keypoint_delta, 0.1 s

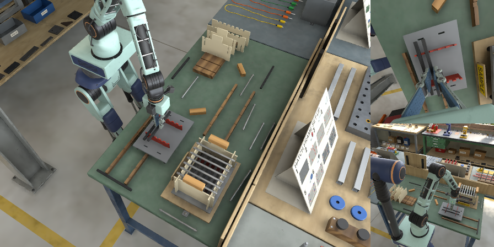R -118 1140 802, 0 100 0, 86 0 -51, 9. Base. Camera 1231, 0 82 58, 100 0 0

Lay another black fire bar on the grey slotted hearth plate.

R500509500508500496492500504
